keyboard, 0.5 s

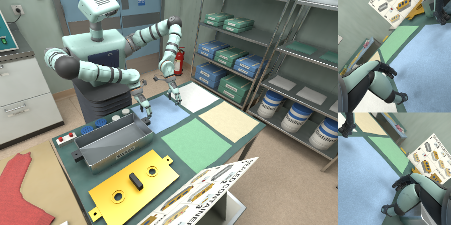R -88 637 729, 0 100 0, 64 0 -77, 50, tips 13 8 104, 18 71 105, 3 71 105. L 66 637 857, 0 100 1, -64 -1 77, 50, tips 12 -8 104, 18 -70 105, 4 -71 105. Base. Camera 1517, 4 65 76, 100 -6 0

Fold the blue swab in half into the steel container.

R> d1 f15 L> d1 f14
